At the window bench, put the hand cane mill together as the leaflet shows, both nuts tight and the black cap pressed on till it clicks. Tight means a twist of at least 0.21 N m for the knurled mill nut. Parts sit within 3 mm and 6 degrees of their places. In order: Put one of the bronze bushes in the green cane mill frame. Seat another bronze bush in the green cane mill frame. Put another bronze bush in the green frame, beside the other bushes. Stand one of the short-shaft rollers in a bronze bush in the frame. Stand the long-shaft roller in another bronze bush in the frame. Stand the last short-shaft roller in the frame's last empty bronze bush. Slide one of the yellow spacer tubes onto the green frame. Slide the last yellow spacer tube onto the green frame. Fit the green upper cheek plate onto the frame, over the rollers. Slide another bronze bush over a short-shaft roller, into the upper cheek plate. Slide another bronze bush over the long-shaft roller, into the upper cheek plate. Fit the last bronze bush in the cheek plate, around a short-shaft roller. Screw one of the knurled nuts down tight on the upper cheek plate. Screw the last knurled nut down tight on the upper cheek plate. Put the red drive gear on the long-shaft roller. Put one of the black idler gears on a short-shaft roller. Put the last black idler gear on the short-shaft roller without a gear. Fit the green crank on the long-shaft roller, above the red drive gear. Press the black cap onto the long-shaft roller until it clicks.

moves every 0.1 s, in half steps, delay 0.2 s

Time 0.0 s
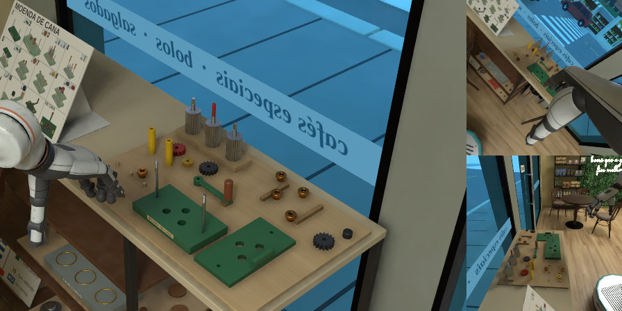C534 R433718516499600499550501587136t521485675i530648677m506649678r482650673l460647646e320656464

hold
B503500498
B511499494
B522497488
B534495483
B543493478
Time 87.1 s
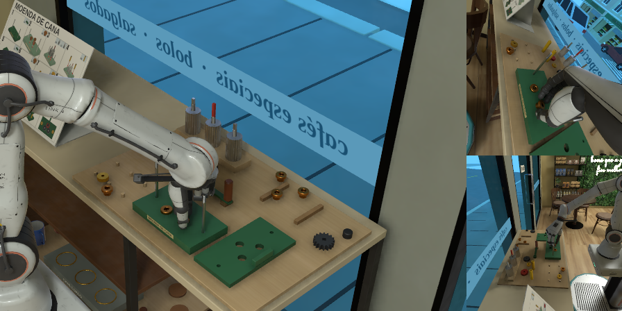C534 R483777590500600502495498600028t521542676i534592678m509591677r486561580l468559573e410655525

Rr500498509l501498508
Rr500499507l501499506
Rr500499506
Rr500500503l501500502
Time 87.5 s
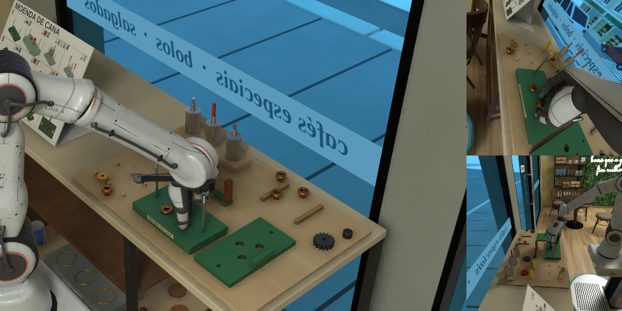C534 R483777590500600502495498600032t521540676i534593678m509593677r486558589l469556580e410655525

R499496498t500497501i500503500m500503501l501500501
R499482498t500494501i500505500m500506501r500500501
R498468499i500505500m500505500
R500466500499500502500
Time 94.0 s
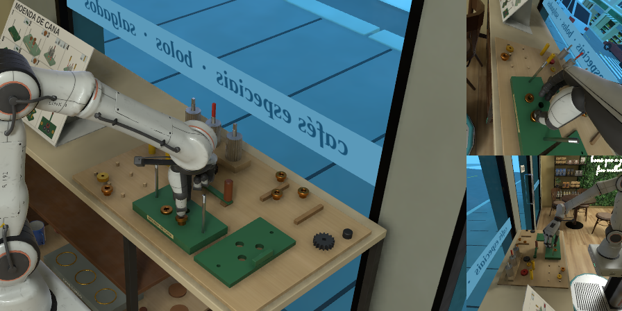C534 R482773598499600499495501600039t523538676i534599678m509599678r486557594l470556584e410655527

R501482484
R500480473t501504499
R500482466t502507499
R498482470t502507499
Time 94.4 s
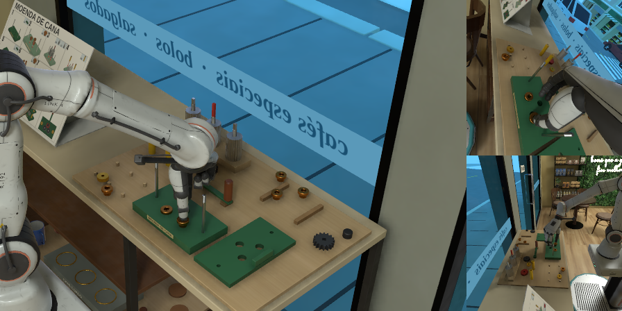C534 R483770595499600499495501600051t519526678i534599678m509599678r486557594l470556584e408655525

R500488479
hold
hold
hold
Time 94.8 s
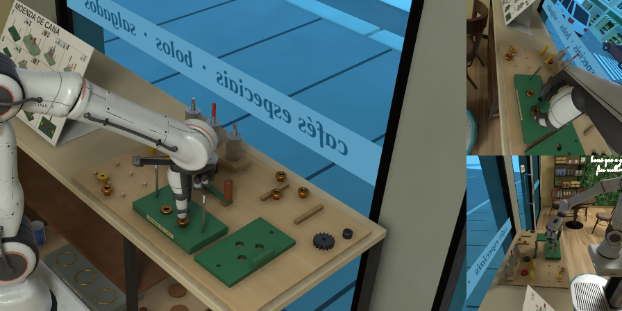C534 R483767590500600500495500600044t521533677i534599678m509599678r486557594l470556584e405655523

hold
R500494492500490500500
R502488486500480500500
R505490485500476500500
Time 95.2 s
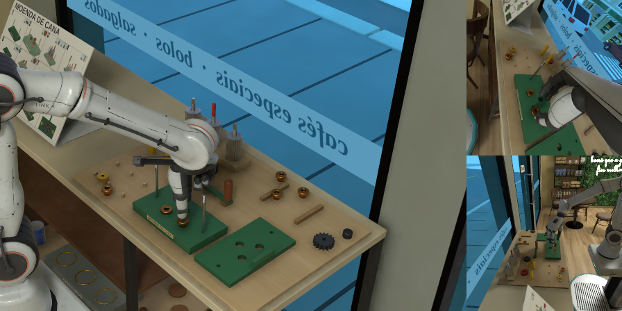C534 R483768590499600499494501600044t521534677i534599678m509599678r486557594l470556584e405655524

R503494488500480500500
R502498492499488502500
R499500496499494502500
hold
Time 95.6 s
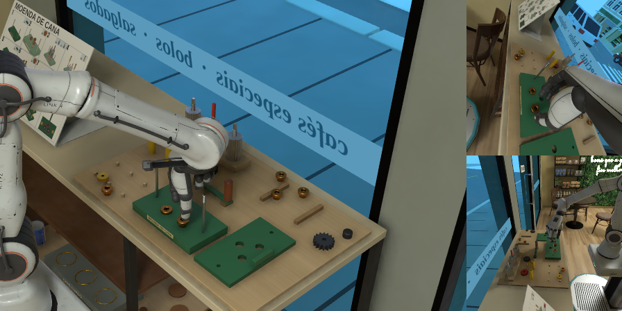C534 R483766587500600500479500598044t521534677i534599678m509599678r486557594l470556584e408655524

hold
R498520499t500503500i500497500m500498500
R498542499t500506500i500495500m500495500
R498548499i500495500
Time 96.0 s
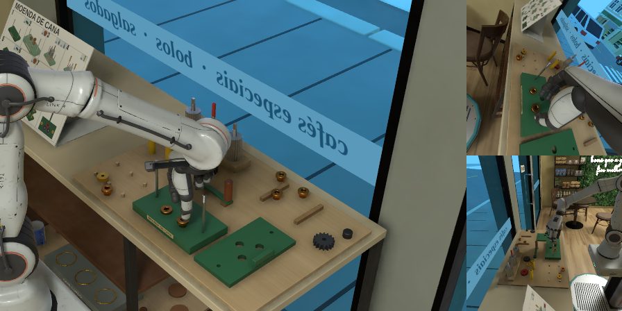C534 R483766587499600500478500597044t521534677i534599678m509599678r486557594l470556584e409655525

R499540498t500505500i500494500m500495500
R499522498t500505500i500495500m500495500
R499508498t500505500i500494500m500495500
Rt500505500i500494500m500495500
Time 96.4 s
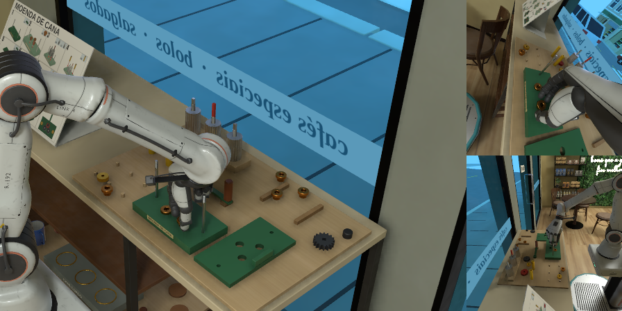C534 R483776587498600499477500597031t521540677i534592678m509593678r486557594l470556584e414656527

Rt500505500i500494500m500495500
Rt500500499i500497500m500501500
Rt501508498i499497499m500497499r500500499l500500499
Rt501515495i499494497m500494497r500500496l500500496
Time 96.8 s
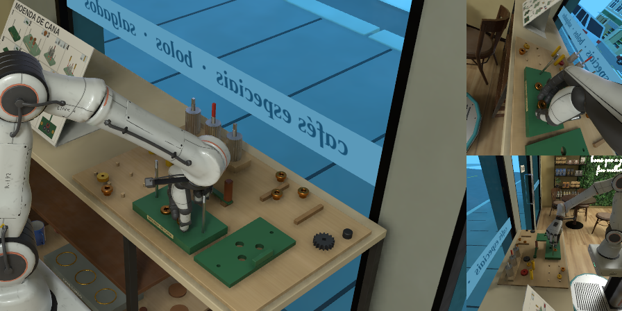C534 R483776587499600500478500597022t521544677i534586679m509588678r486557594l470556584e414656527

Rt502518495i498493497m500492497l501500496
Rr500500496l501501496
Ri498492498m499492497r500500496l501501496
R500496500i499491498r500501496
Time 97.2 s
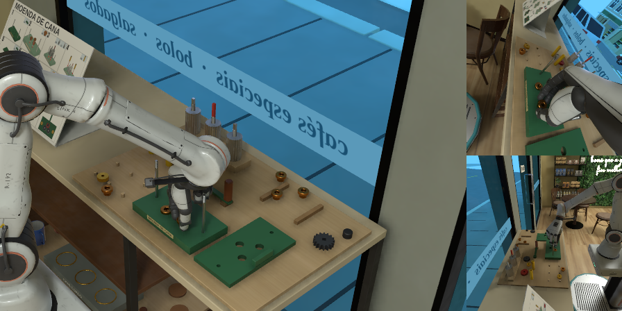C534 R483776587499600499478500597020t521546676i534586678m509588678r486557590l470556581e414656527

R495480503500508492500t501516495i499491497r500501496l500501497
R491466508502516486500t501517495m500492497r500501496l500501497
R486480511504522480500t502518495i498491497m500491496r500501496l500501497
R486506511502522480500r500501496l500501497
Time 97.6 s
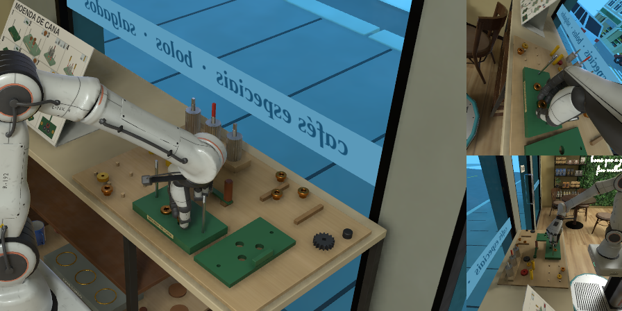C534 R483774587503600500481501598020t521546676i534586678m508588678r486558585l470557577e411656526

R490512505502514486500
R495504503502506492500r499502498l500501498
hold
hold
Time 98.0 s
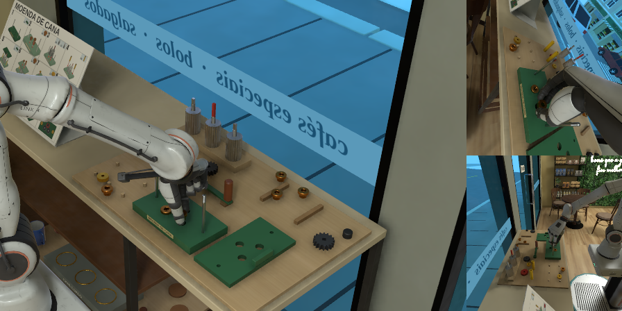C534 R481774589514599500494501600020t521546676i534586678m509588677r486559581l469558573e399655521

R501500498t501518495r500502499
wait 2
R501504498502500501500
R503510497504500501500
R501510498
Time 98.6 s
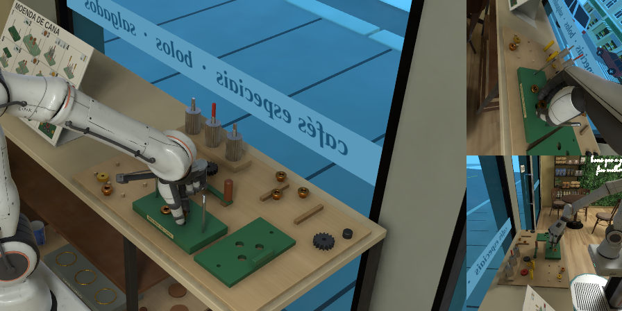C534 R481774589515599500494501600020t521546676i534586678m509588677r486561580l469559572e399655521

R498508499
R496504499
R496502499499500502500
R501500498500500508500
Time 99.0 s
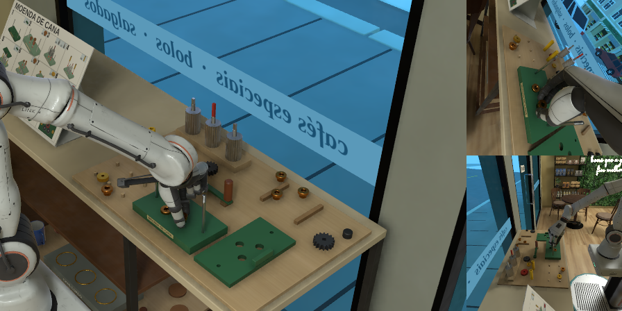C534 R482776589514599502494499600020t521546676i534586678m509588677r486561579l469559572e400655522

R506500500499500516500
R509502498500500521500
R509506498500500521500
R506504500499500512500
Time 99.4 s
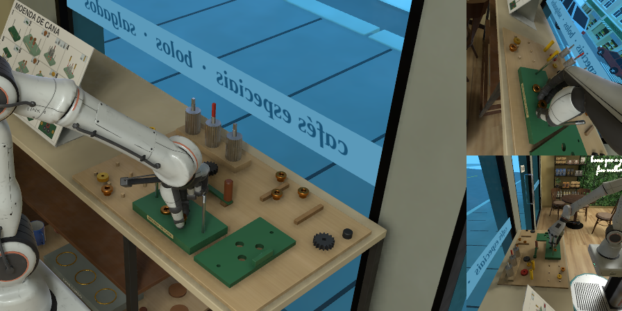C534 R481776589508600502494499600020t521546676i534586678m509588677r486561579l469559572e404655523

hold
hold
hold
R499498498t501509498i499495499m500496499
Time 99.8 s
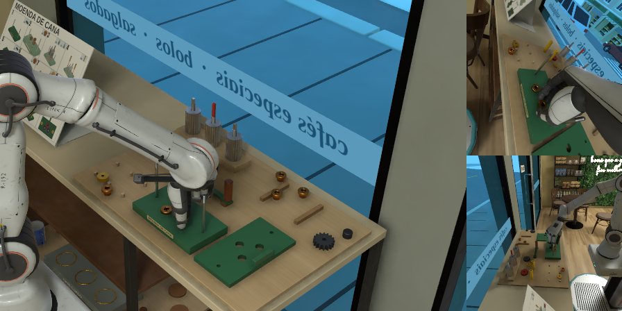C534 R482777589498600501494499600020t521546676i534586678m509588678r486561579l469559572e410655525

Rt501500500i500499500m500499500
Rt500499500i500501500m500501500
R500498500t500499500i500502500m500501500
Rt500498500i500502500m500502500
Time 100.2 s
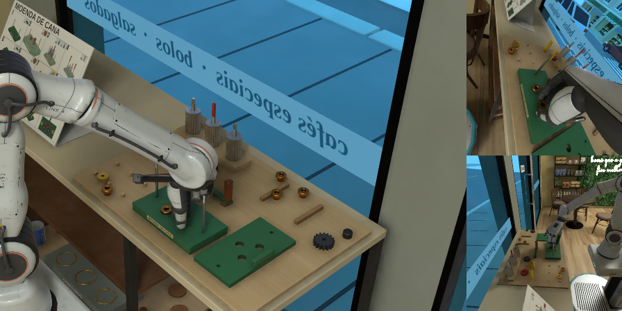C534 R482777589499600501495499600021t521545677i534587678m509589678r486561579l469559572e410655525

Rt500498500i500503500m500503500
Rt500495500i500505500m500505500r500497504l501498505
Rt500497500m500502500r500498504l500498505
Rm500501500r500497509l501498508
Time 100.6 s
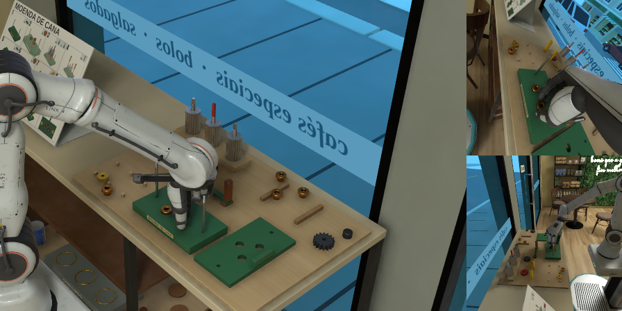C534 R482777589499600501495499600026t521543677i534589678m509591678r486561579l469559572e410655525

R499486498t500497500i500503500m500502500r500499506l501499506
R499460498t500495500i500505500m500505500l500500504
R502432501500506500500r500500503l500500502
R507412506499514502500r500500503l500500503
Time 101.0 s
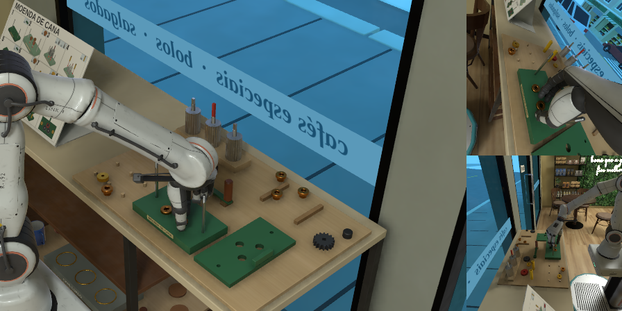C534 R482776589499600501495499600033t521539677i534594678m509594678r486558588l469556580e409655525

R525414522499520502500r500500503l501500502
R558442551500526500500r500500503l501500502
R583476573498530499500r500499502l501499501
R593502582500530500500
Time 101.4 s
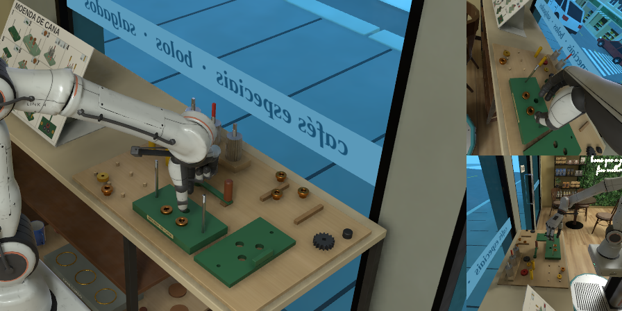C534 R485760591499600501504499600042t521535677i534598679m509599678r486558592l469556583e401655522

R593512582501530498500
R593518580501528496500
R593518582501528496500
R593518582503528497500
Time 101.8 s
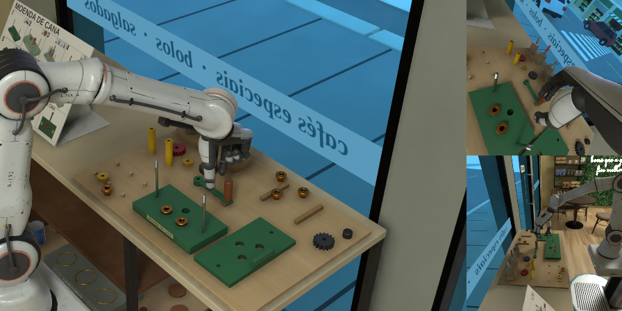C534 R504758608497600499526501597042t521535677i534598679m509599678r486557594l470555585e416657530

R591516581504526495500
R591518579502528494500
R589520581502528494500
R589522579502530494500
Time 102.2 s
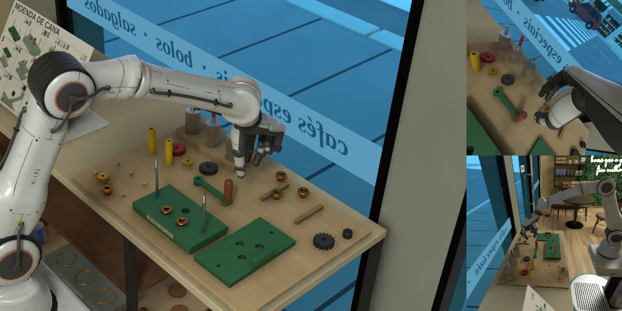C534 R524762625497600499545502589042t521535677i534598679m509599678r486557594l470555585e432663542

R576526568502528494500
R546532541504516495500
R520528518504506495500
R510520507
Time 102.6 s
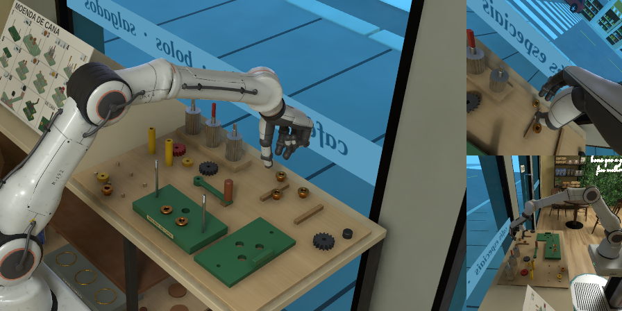C534 R542767642497600498563503578042t521535677i534598679m509599678r486557594l470555585e446675555

R505514504501502496500
R504508501
hold
hold
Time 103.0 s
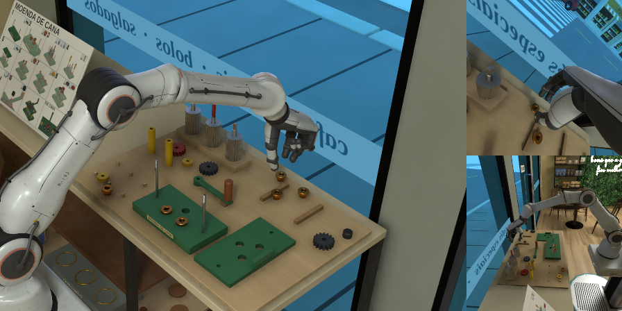C534 R546772645499600499565501576042t521535677i534598679m509599678r486557594l470555585e448679557

R499500498
hold
hold
R497522497t501505500i500493500m500495500
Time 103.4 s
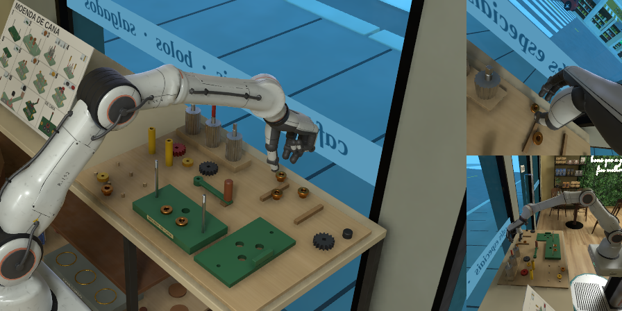C534 R546773645499600499566501575042t521535677i534598679m509599678r486557594l470555585e448679558

R497544497
R497550497t500505500i500493500m500495500
R499538498t500504500i500493500m500495500
R499520498t500504500i500493500m500495500
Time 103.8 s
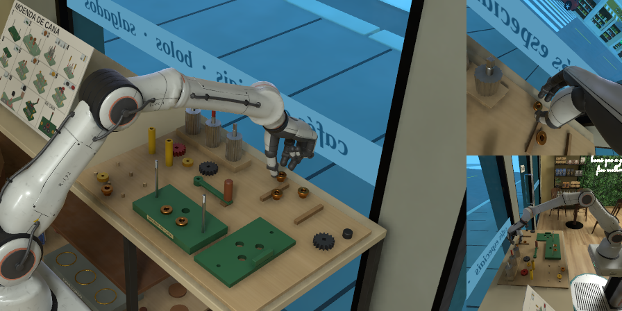C534 R546779645499600499566501576033t521539677i534592679m509594678r486557594l470555585e449680558

Rt500504500i500493499m500495500
Rt500505500i500497499m500494500
Rt500499500m500494500
R499500498t500505499i499497499m500498499
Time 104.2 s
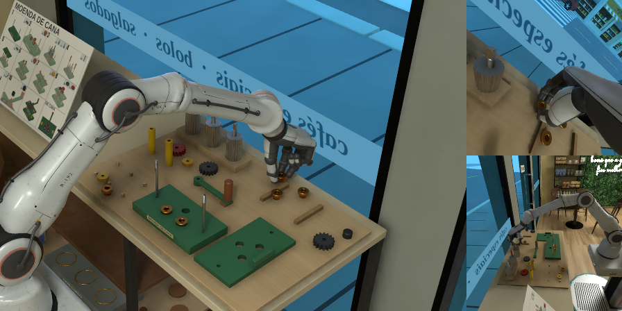C534 R546783645499600499566501576024t521542677i534586679m509589678r486557594l470555585e450681559

Rt501512496i498494498m500496497r500500497l500501497
Rt501516496i498493498m500496497r500500496l501500496
Rr500500496l501501496
Ri499492498m500494498r500500496l501501496
